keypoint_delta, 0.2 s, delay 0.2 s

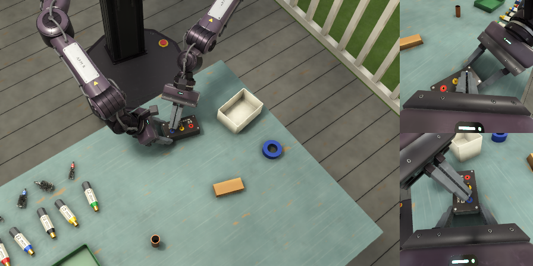R -22 1330 743, 64 73 24, 34 0 -94, 60. L 6 1300 756, -20 66 -72, -96 1 28, 3. Camera 2116, 6 87 49, 100 -7 0

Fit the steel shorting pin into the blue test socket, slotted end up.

R500499500502500491496501510 L500506500505502499496502502
